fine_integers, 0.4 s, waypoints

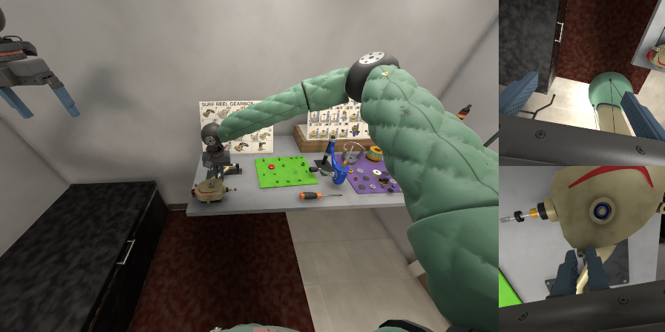R 690 93 887, 0 0 -100, -1 100 0, 14. L 603 499 1233, 0 0 -100, 0 -100 0, 110. Base. Head -4 41. Camera 129 -2 1427, 75 -5 -66, -7 -100 0
68985,9324,88664,-186,31415,7,1369,60273,49856,123289,31415,5,-4,11000,0,0,0,-701,7238

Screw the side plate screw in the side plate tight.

69023,9284,88562,-13994,28107,-69,1369,60259,49862,123303,31430,14,-21,11000,3,-13,-7,-692,7235
